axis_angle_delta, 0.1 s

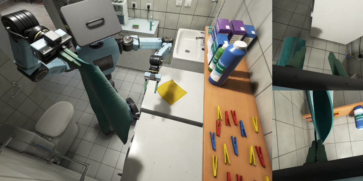R 526 -143 1679, 75 52 -42, -60 79 -9, 3. L 448 196 1212, 54 -51 -67, 69 73 0, 60. Camera 901 -129 1975, -53 26 -81, 47 88 -3

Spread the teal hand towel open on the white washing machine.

right position: -0.3 -0.3 2.6; rotation: -0.32 -0.69 0.65 7.7; gripper: 0.0
left position: -0.1 -0.8 0.1; rotation: 0.00 0.00 -1.00 2.0
